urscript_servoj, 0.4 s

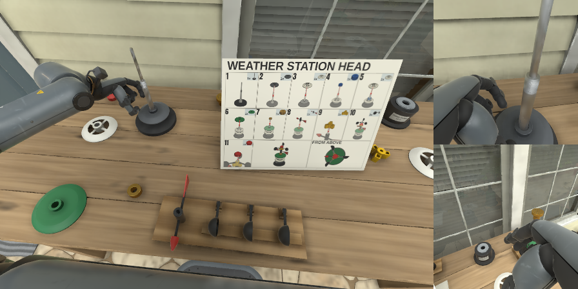R joints -43 75 77 114 93 -81 59, 397 -553 1122, 34 45 -82, 71 -70 -9, 96, tips 17 -13 122, 29 106 123, 6 107 125, -18 107 121. L joints 13 79 -22 115 73 -42 57, 579 291 843, 2 -56 -83, -98 -17 10, 30, tips 18 -15 108, 27 -78 109, 6 -44 75, -13 -40 66. Torso joints 547. Base. Head 5 54. Camera 123 6 1292, 58 5 -81, 9 -100 0
servoj([-0.7586, 1.3016, 1.3470, 1.9934, 1.6284, -1.4153, 1.0341]) # right
rq_move(0) # right
set_thumb([0.017, -0.013, 0.122]) # right
set_index([0.029, 0.106, 0.123]) # right
set_middle([0.006, 0.107, 0.125]) # right
set_ring([-0.018, 0.107, 0.121]) # right
servoj([0.2294, 1.3742, -0.3917, 2.0029, 1.2818, -0.7291, 0.9938]) # left
rq_move(177) # left
set_thumb([0.018, -0.015, 0.108]) # left
set_index([0.027, -0.078, 0.109]) # left
set_middle([0.006, -0.044, 0.075]) # left
set_ring([-0.013, -0.040, 0.066]) # left
set_torso([0.547])
set_base([0.000, 0.000, 0.0000])
set_head([0.0898, 0.9478])

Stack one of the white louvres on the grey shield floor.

servoj([-0.7586, 1.3026, 1.3460, 1.9925, 1.6280, -1.4146, 1.0342]) # right
set_index([0.029, 0.106, 0.124]) # right
servoj([-0.0842, 1.6360, -0.1032, 2.0935, 1.2802, -0.6397, 1.2759]) # left
rq_move(175) # left
set_thumb([0.018, -0.014, 0.107]) # left
set_base([0.000, 0.000, 0.0001])
